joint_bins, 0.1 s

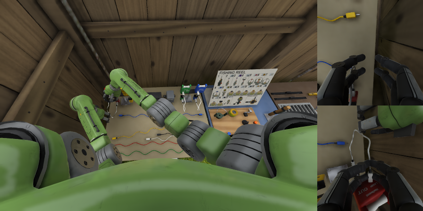R joints -43 33 32 28 51 -86 -26, 482 329 165, -4 54 -84, -1 84 54, 0, tips 19 -5 145, 18 4 146, -18 11 145, -18 -11 145. L joints 33 -38 73 64 42 -122 -80, 360 378 84, 1 0 -100, -1 100 0, 22, tips 18 19 146, 18 -19 147, -18 -19 146, -18 19 147. Torso joints 788. Base. Camera 94 0 814, 45 -2 -89, -4 -100 0

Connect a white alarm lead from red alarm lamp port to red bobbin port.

128 128 128 128 128 127 128 0 128 116 138 128 143 144 128 141 142 128 115 142 128 128 128 128 128 128 128 44 128 128 128 128 128 128 128 128 128 128 128 128 128 128 128 128
